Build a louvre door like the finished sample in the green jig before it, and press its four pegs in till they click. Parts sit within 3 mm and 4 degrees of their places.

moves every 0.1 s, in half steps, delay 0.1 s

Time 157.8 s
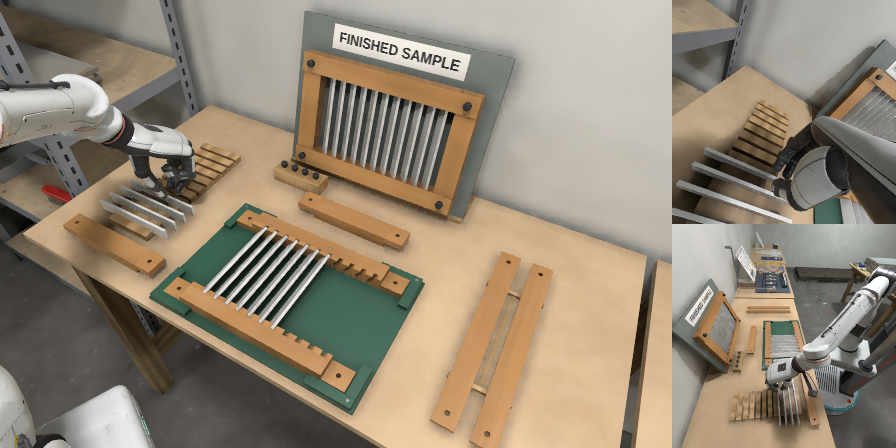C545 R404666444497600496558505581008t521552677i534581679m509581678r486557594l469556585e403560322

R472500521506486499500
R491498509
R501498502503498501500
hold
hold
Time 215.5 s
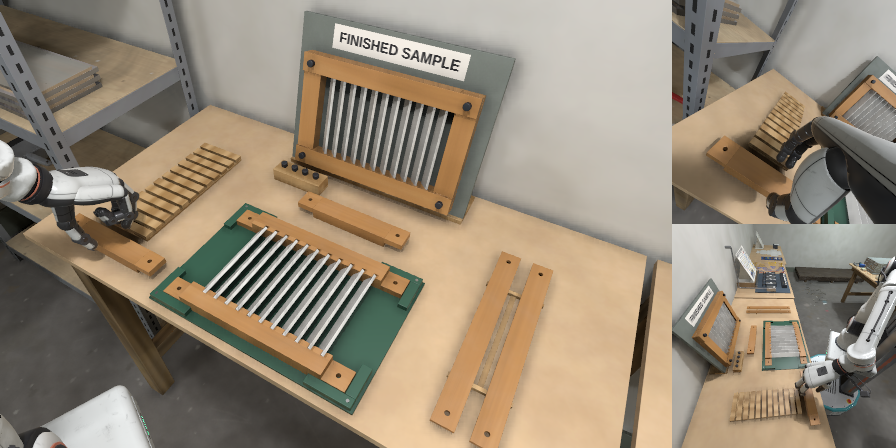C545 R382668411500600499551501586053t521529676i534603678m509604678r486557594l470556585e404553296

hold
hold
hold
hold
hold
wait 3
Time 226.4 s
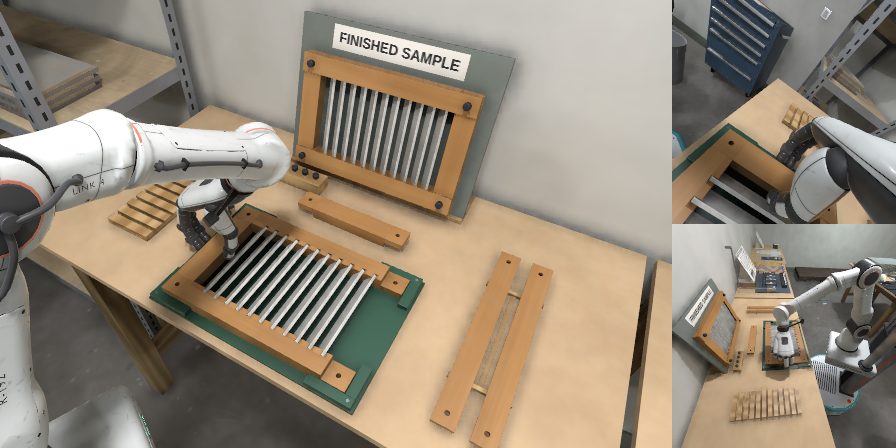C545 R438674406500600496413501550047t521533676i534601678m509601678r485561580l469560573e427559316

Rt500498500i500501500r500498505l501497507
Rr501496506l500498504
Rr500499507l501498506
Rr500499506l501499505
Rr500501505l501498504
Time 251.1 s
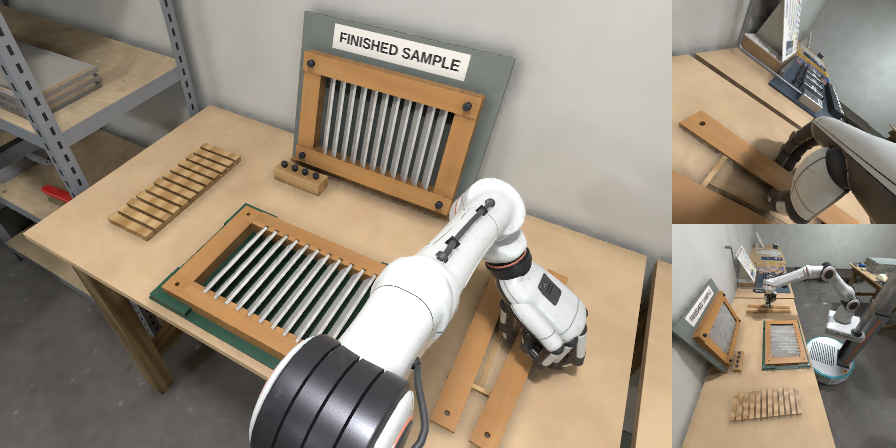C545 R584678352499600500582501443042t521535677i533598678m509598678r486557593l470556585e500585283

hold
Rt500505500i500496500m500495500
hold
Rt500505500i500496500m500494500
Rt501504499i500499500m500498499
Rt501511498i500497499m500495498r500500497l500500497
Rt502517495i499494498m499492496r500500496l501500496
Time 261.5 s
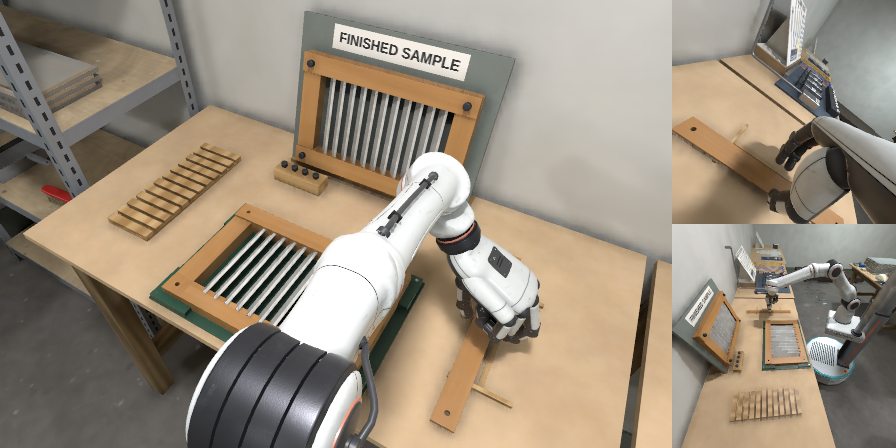C545 R565671360499600500586500450042t521535677i534598678m509598678r486557594l470556585e490579282

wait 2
R499506498
R499514498
R499520498
R500520496
R502518495
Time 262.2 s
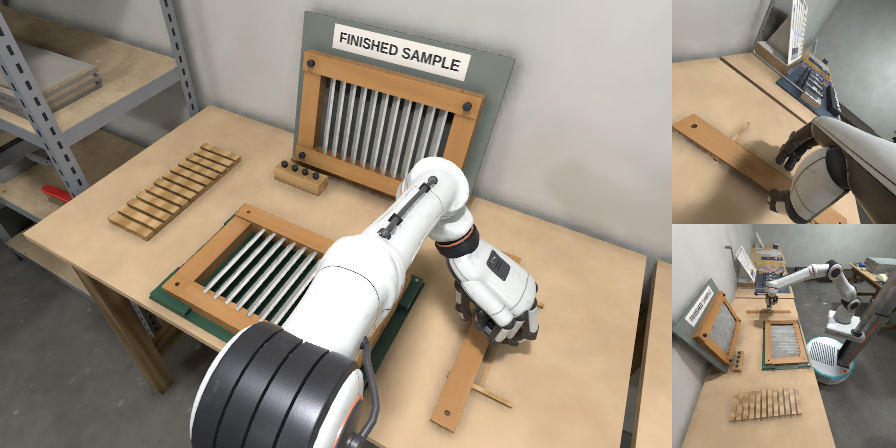C545 R565674360499600499586500450042t521535677i534598678m509598678r486557594l470556585e491580283

R504512495
R508506494
R511502490
R512500489
R511500490t500501500
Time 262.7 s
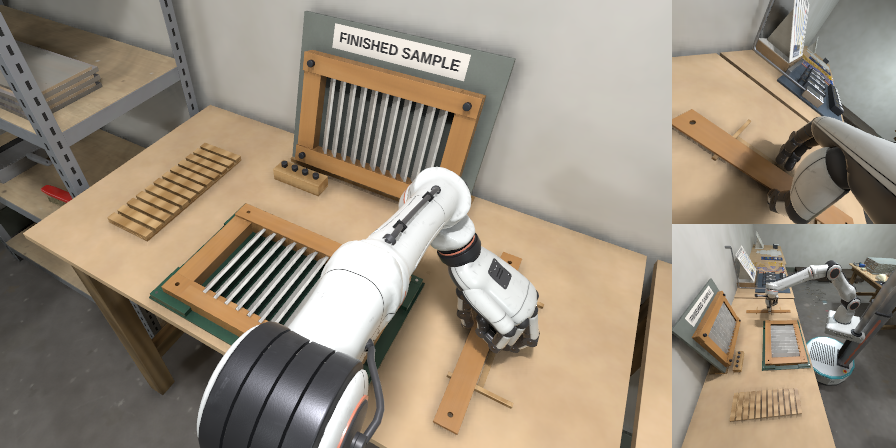C545 R567677359499600500586501450042t521534677i534598678m509598678r486557594l470556585e492580283

R508502494500496500500
R503504496500494500500
R501502497500492500500
R500498500502490499500
hold
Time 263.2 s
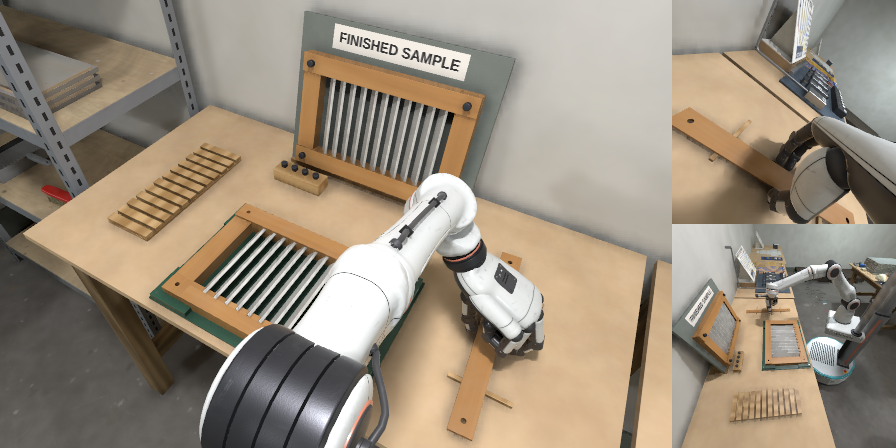C545 R569678358499600499589501454042t521535677i534598678m509598678r486557594l470556585e492579282

hold
hold
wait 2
Rt500505500i500496500m500495500
hold
Rt500505500i500496500m500494500
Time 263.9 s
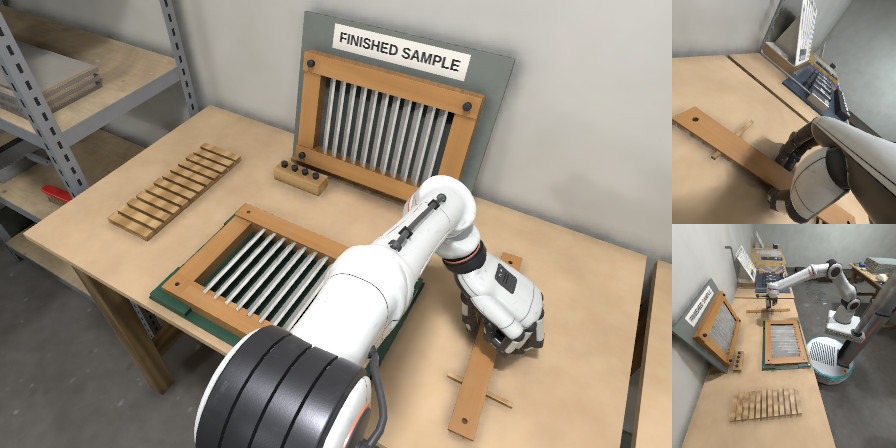C545 R569678358499600500590501456037t521537677i534596678m509596678r486557594l470556585e492579281

Rt500504499i500499500m500498499
Rt501511497i499497499m499496498r500501497l500500497
Rt501517495i499494498m499493496r500500496
Rt501517496i499492498m499491497r500500496l501500496
R501494497i499491498r500500496l501501496
R501484497t501516496r500500496
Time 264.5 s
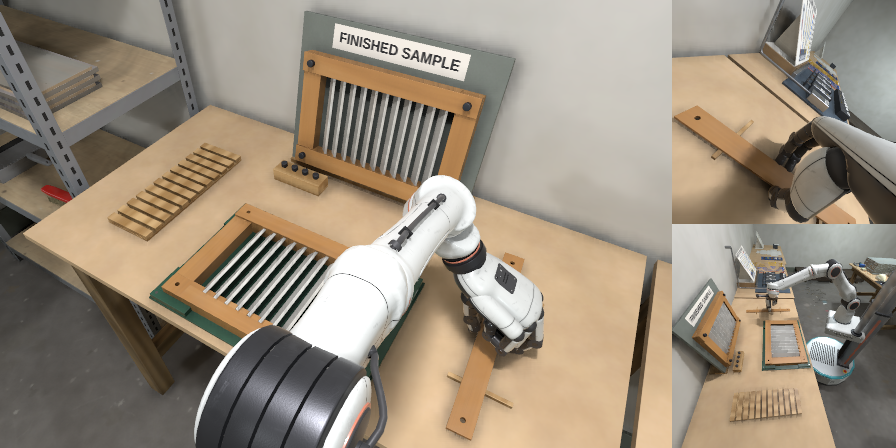C545 R569678358499600500590501456035t522539676i533595678m509595678r486557589l470556580e492579281

R501470497m500491497r500501496l501501497
R496458497t501517496r500501496l500501497
R492450497500496500500
R479450497498490501500r500501496l500501497
R458458497498484501500
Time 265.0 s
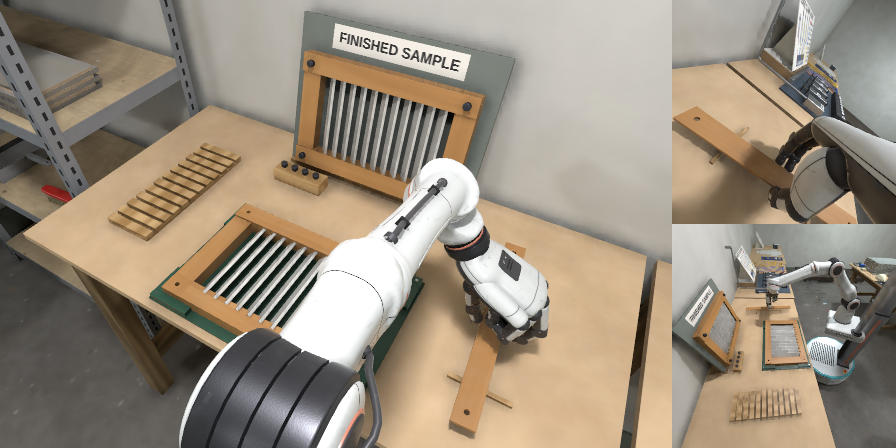C545 R567668358499600500591501459035t522539676i533595678m509595678r486558583l470558575e489575278

R434472498500474500500r499501497l500501497
R411484498502464499500
R398492498500460500500r499502498l500501499
R395498497500458500500
R394498498501456502500
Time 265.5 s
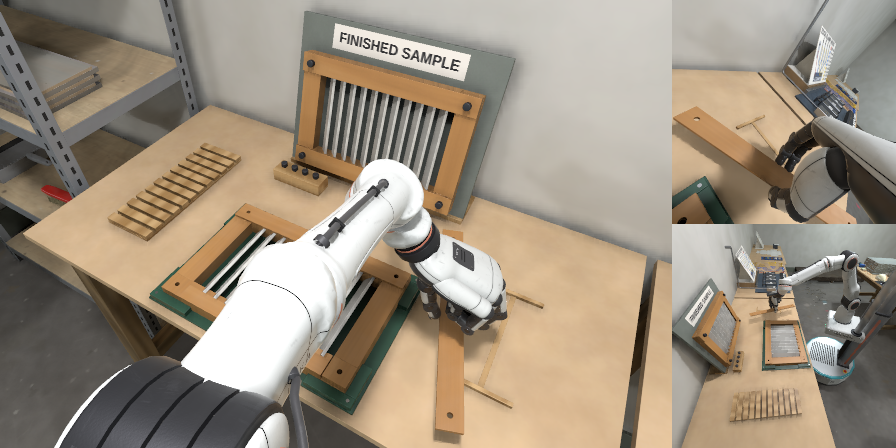C545 R544664358500600499600500490035t522539676i533595678m509595678r485560580l469560572e477563265

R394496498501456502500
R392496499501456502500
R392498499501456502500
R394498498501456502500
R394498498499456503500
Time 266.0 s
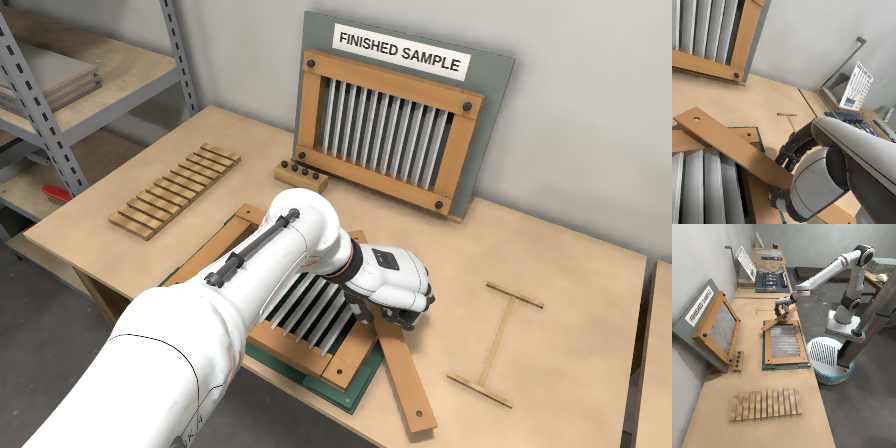C545 R514664359501600500595499532035t522539676i533595678m509595678r485560579l469560572e467556251

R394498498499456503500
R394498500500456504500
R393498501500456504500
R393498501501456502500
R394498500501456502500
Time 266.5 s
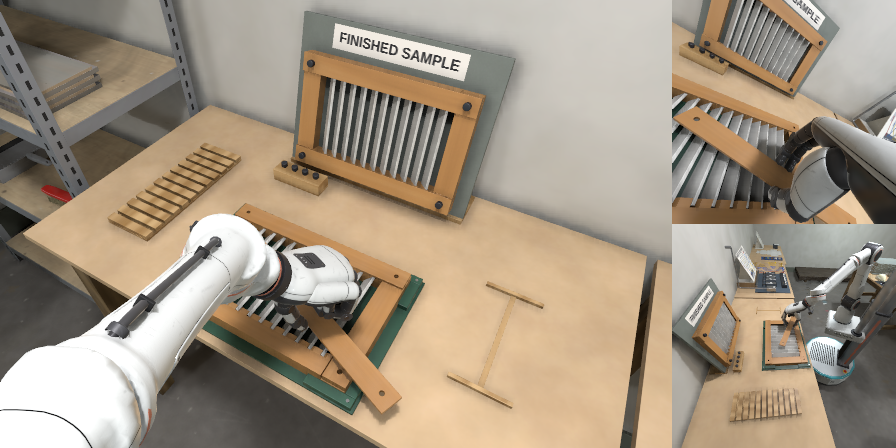C545 R485664359501600499574500567035t522539676i533595678m509595678r485560579l469560572e462553240

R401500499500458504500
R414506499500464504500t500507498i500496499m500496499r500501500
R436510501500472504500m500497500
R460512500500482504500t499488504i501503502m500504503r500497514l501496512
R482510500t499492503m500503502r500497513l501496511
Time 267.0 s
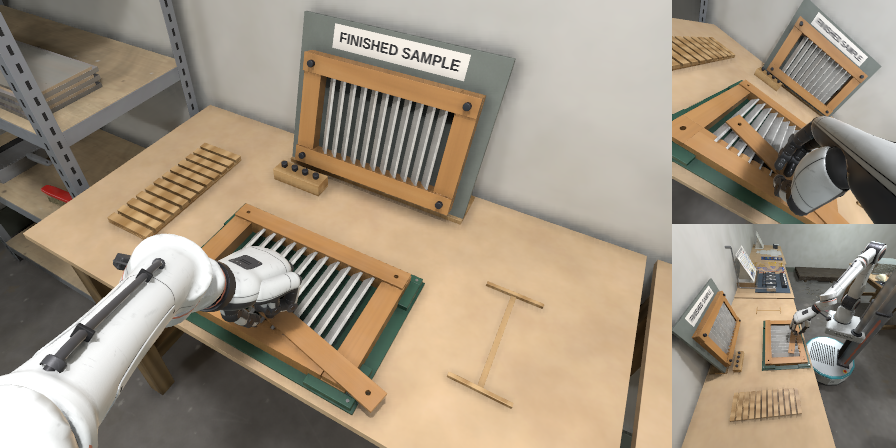C545 R465666359501600499551500586010t522554673i533586676m509585676r486559583l469558575e461552237

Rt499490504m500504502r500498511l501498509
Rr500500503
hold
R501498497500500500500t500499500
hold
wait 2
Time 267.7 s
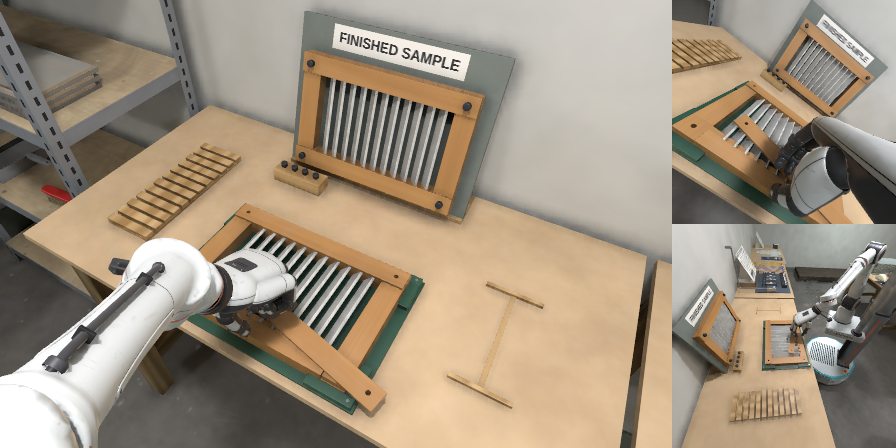C545 R464667359500600499551501586024t521544677i533589678m509589678r486557594l470556584e461552237

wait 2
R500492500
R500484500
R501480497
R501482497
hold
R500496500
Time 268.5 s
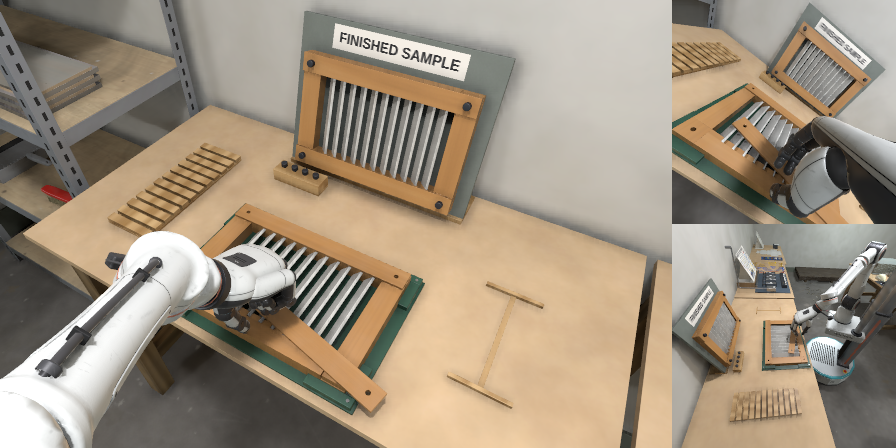C545 R464663359500600499551501586024t521544677i533589678m509589678r486557594l470556584e461552235

R501498497
R501498497
hold
Rt500494501i500509502m500495497
Rt500476503i498527504m499480479
Rt500462502i496544502m499474455
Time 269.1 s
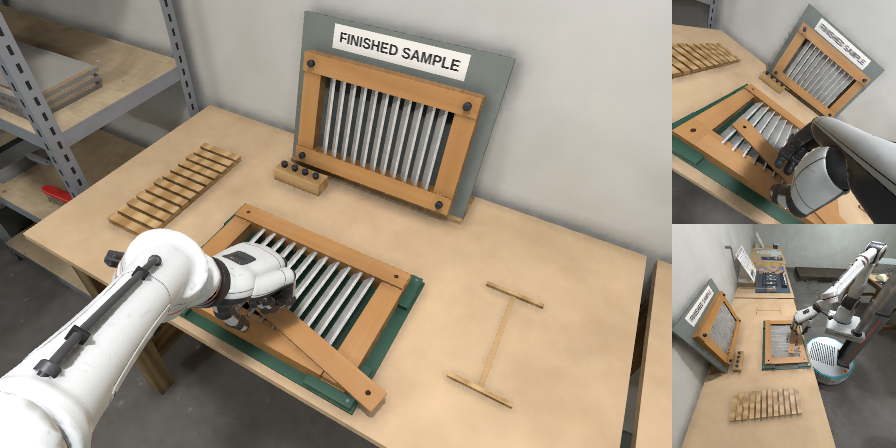C545 R464663359500600499551501586029t521540677i533596679m509585675r486557594l470556584e461552235

Rt501451498i492541498m500482442
Rt501465496i493529495m501495460
Rt500480496i493514495m501499481
Ri496506498m501499492
Rm500500494
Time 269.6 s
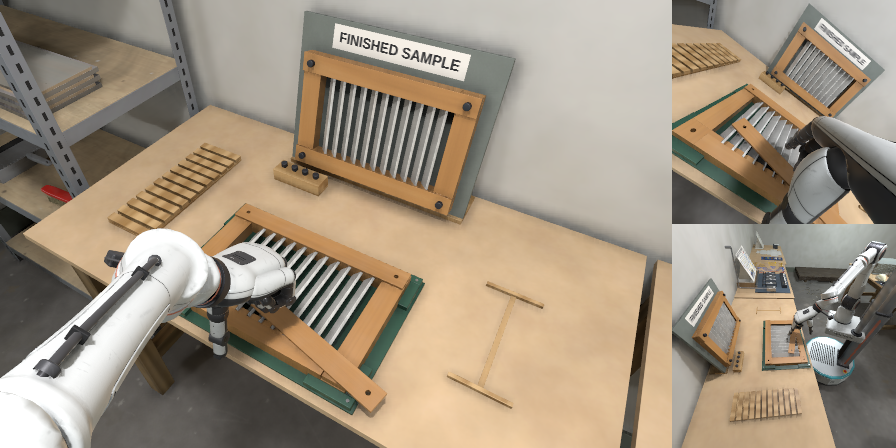C545 R464663359500600499551501586096t521485675i523644678m508561611r486557594l470556584e461552235

Rm500501496
Rt500507501i499499500
R504498498t500513502i499493502
R508498498500502500500t500516501i500488502
R513500498500506500500t500513500i500485501
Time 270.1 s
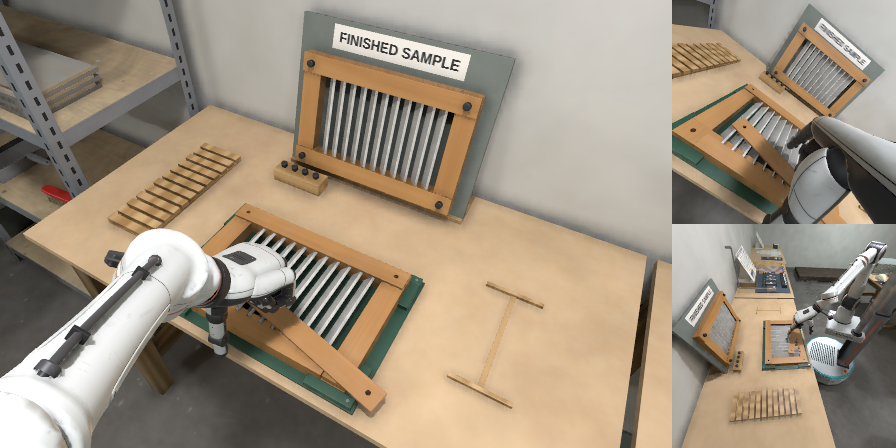C545 R465663359500600499551501586087t521495677i521643678m509562606r486557594l470556584e461552235

R519500497500508500500t500511500i500489500
R523500497500508500500t500512500i500490500
R528500497500510500500t500514500i500489500
R528500497500510500500t500512499i500489500
R526500498500510500500t500509495i500490500
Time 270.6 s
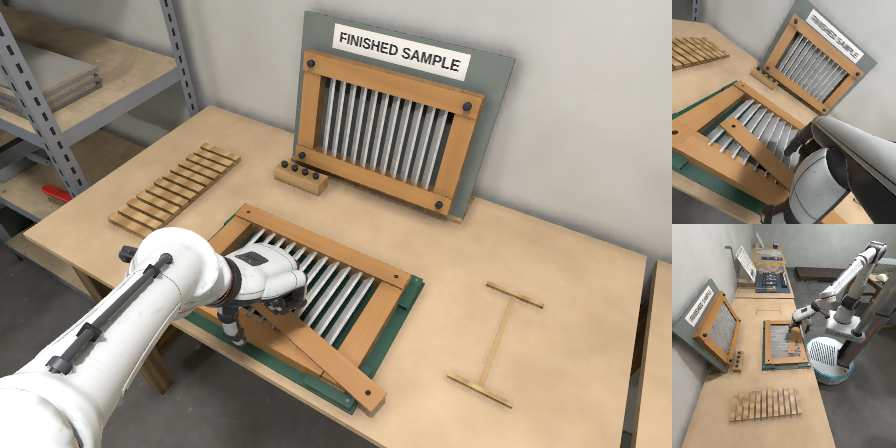C545 R470663359499600499557501582054t521516677i521622678m509562606r486557594l470556584e461552236

R528500497500512500500t500508489i500489492
R528502497500512500500t501508484i500489487
R528500497499510498500t500504491i501491484
R526500498499510498500t501504492i501496491
R523502497500508500500t500505493i501496493
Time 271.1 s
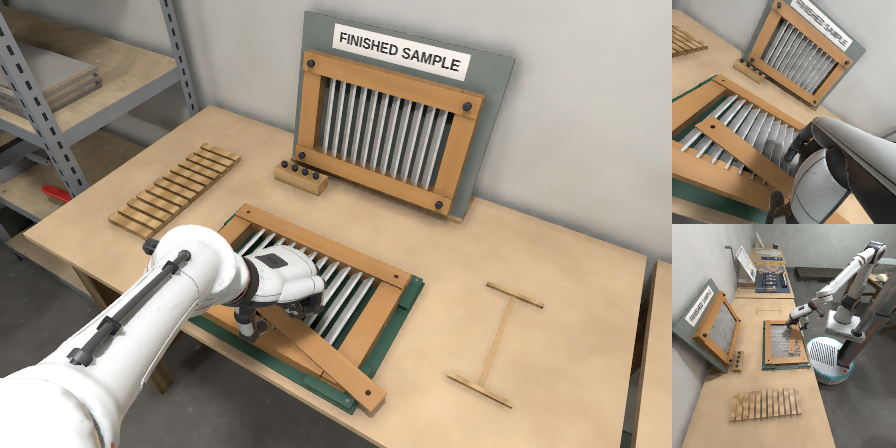C545 R477664358499600498565502576033t522529661i522604662m509562606r486557594l470556584e462553238

R519504497500506500500t500501497i500499497
R513508498500504500500t500499499i500500498
R506512499500504500500t502498501
R504514498t501500500
R501512497
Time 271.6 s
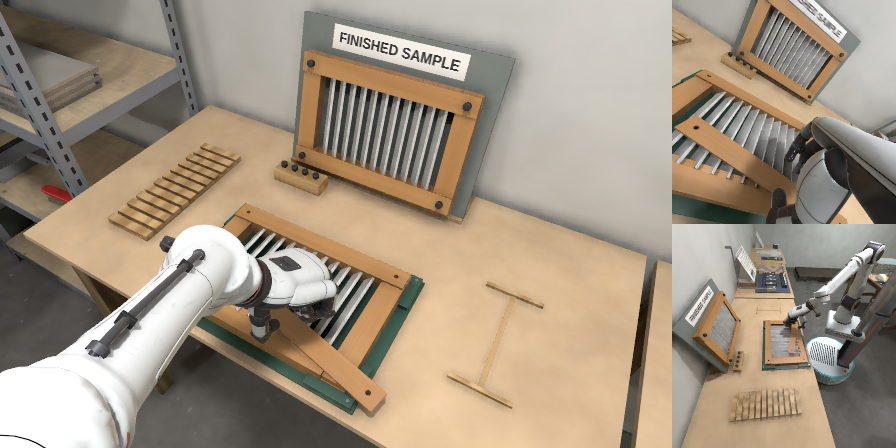C545 R481666358498600498569502572030t524530657i523602658m509562606r486557594l470556584e462553240

R501508497t499500500
R499504498t499500500
hold
hold
hold
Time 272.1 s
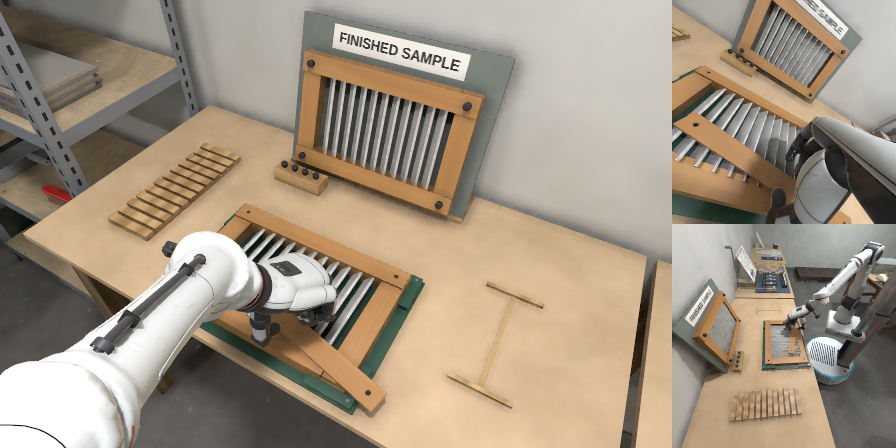C545 R481668358499600498569502572030t523531657i523602658m509562606r486557594l470556584e462553241

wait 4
R501504497
R501510497
R501516497499500498500
R499518498
R499516498
R499514498
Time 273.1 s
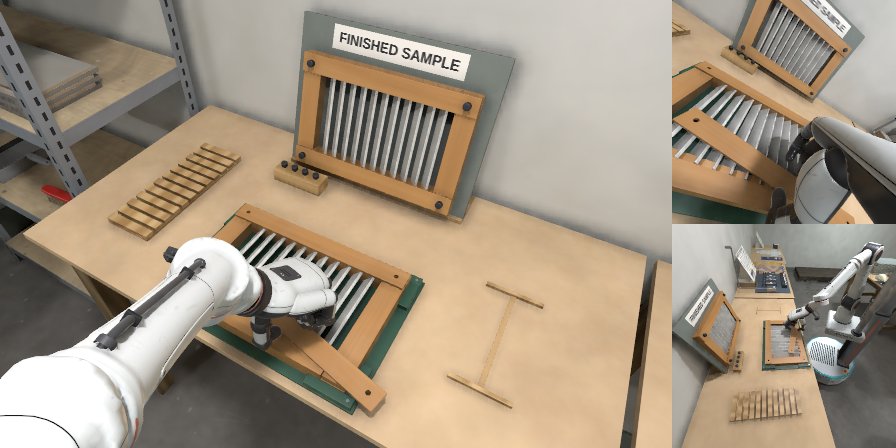C545 R481672358499600498569502572030t523531657i523602658m509562606r486557594l470556584e462553243

R501510497
R501510497
R502508499
R500506500
hold
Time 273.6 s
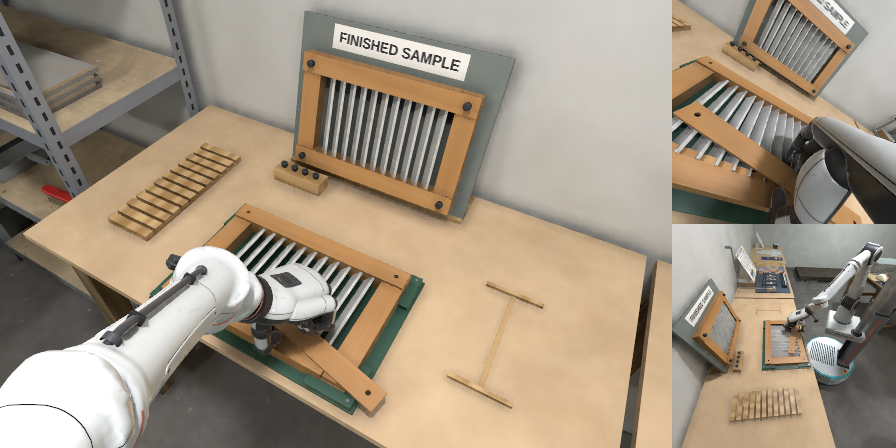C545 R481675358499600498569502572030t523531657i523602658m509562606r486557594l470556584e462554244

hold
R501500497
hold
hold
Rt501505498i501495498
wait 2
Ri501495500
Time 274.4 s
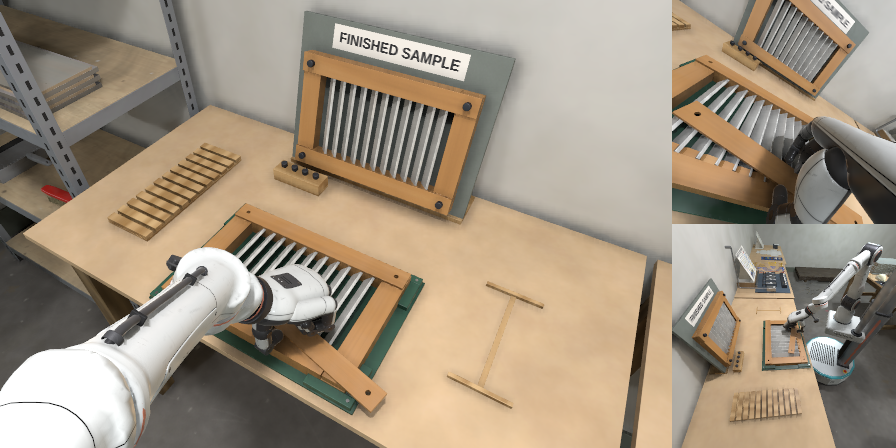C545 R481675358499600498569502572023t523535655i524598656m509562606r486557594l470556584e462554244

Rt501505500
Ri500495500
Ri500495500
Rt500499499i500498499m500500499
Rt500501498i501497498m500500496r500500496l500500497
Rt500502499m500500495l501500496
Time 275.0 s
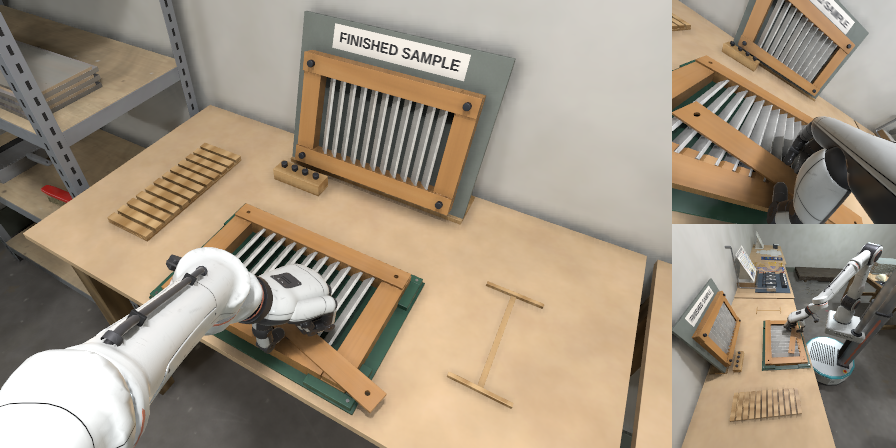C545 R481675358499600498569502572019t524538654i524593657m509562605r486557594l470556584e462554244

Rt500504499i500496499m500500495r500500496l501501496
R501496497m500500495r500500496l501501496
R501492497m500500496r500501496
R499488498m500500496r500501496l500501497
R500482500m500500496r500501496l500501497
